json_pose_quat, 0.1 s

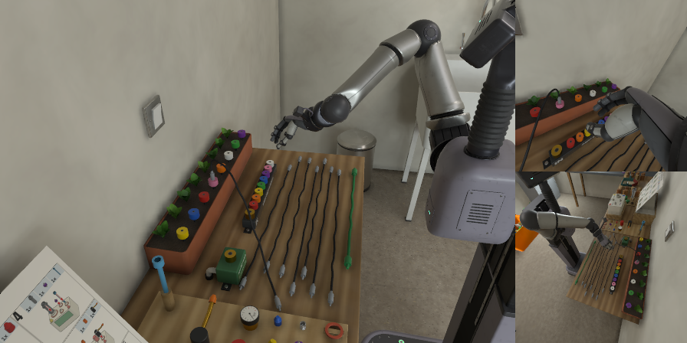R 524 -129 264, 56 27 -78, 50 -86 6, 21, tips 13 22 104, 20 56 105, 5 56 105, -9 34 55. Base. Camera 325 809 808, 22 -80 -56, -97 -24 -5
{"arm": {"position": [0.524, -0.129, 0.264], "rotation": [0.060, -0.909, -0.254, -0.325], "gripper": 0.021, "thumb": [0.013, 0.022, 0.104], "index": [0.020, 0.056, 0.105], "middle": [0.005, 0.056, 0.105], "ring": [-0.009, 0.034, 0.055]}, "base": [0.000, 0.000, 0.000]}

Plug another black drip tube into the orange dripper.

{"arm": {"position": [0.496, -0.130, 0.264], "rotation": [0.061, -0.910, -0.254, -0.322], "index": [0.019, 0.056, 0.105]}}
